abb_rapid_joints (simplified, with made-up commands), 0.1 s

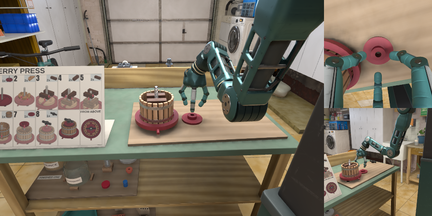R joints 7 11 103 27 -84 139, 486 -2 85, 0 0 -100, -79 -61 0, 56, tips 0 -36 152, 31 18 153, -31 18 152. Torso joints 737. Base. Camera -198 272 458, 86 -17 -47, -20 -98 0
MoveAbsJ [7.3,10.9,102.9,27.0,-83.8,139.5], v10, fine, tool0;
g_MoveTo 55.6;
Set_thumb [0.0,-36.3,152.4];
Set_index [31.1,17.9,152.7];
Set_middle [-31.3,18.1,152.4];
Set_torso [736.5];
Set_base [0.0,0.0,0.0];

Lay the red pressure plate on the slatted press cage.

MoveAbsJ [7.1,10.1,100.4,27.2,-80.8,138.1], v100, fine, tool0;
g_MoveTo 56.2;
Set_index [31.2,18.6,152.8];
Set_middle [-31.4,18.7,152.5];
Set_base [-0.2,0.0,0.0];
